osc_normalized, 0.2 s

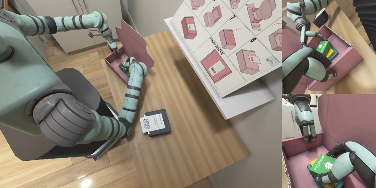R 427 -9 794, -27 52 -81, 89 46 0, 49, tips 12 7 104, 18 69 105, 3 69 105. L 430 109 799, 0 0 -100, 1 100 0, 4, tips 13 -31 104, 18 -47 105, 2 -48 104. Base. Camera 147 -422 1506, 27 27 -92, 72 -70 1

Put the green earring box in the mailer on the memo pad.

[0.002, 0.002, -0.045, 0.000, 0.000, 0.000, 0.14, -0.007, -0.058, 0.009, 0.002, 0.034, 0.004, -0.001, 0.018, 0.003, 0.000, 0.000, 0.000, 0.000, 0.000, 0.000, 1.00, 0.000, 0.000, 0.000, 0.000, 0.000, 0.000, 0.000, 0.000, 0.000, 0.000, 0.000, 0.000]
